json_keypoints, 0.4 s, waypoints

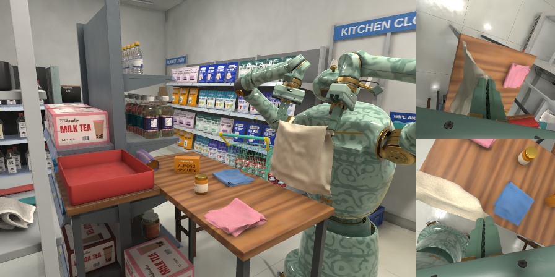R 437 -70 263, 38 -1 -93, 60 -76 25, 2. L 438 137 259, 38 0 -93, 92 9 38, 2. Base. Camera 1204 544 374, -57 -80 -20, -82 58 2
{"right": {"points": [391.4, -68.9, 373.9, 430.3, -61.4, 260.1, 443.4, -78.0, 265.5]}, "left": {"points": [392.2, 136.8, 370.2, 447.8, 137.9, 263.3, 427.7, 136.0, 255.0]}, "base": [0.0, 0.0, 0.000]}

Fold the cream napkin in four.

{"right": {"points": [391.3, -68.9, 373.9, 430.6, -61.9, 260.3, 442.9, -77.6, 265.4]}, "left": {"points": [392.2, 136.9, 370.1, 447.0, 137.9, 262.9, 428.6, 136.2, 255.3]}, "base": [0.0, 0.2, 0.000]}
